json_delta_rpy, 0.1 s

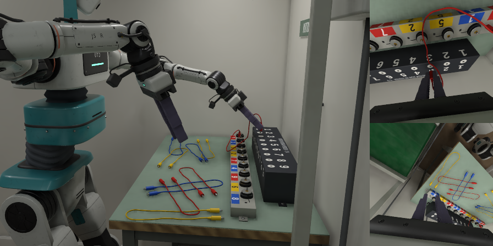R 438 -236 1031, 37 20 -91, -48 87 0, 26. L 689 349 923, 70 0 -71, 0 100 0, 11. Base. Camera 551 -1053 1251, -12 97 -22, 99 12 1

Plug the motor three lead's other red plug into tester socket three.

{"left": {"position": {"x": 0.4, "y": 0.0, "z": -2.5}, "grip": 0.00}}
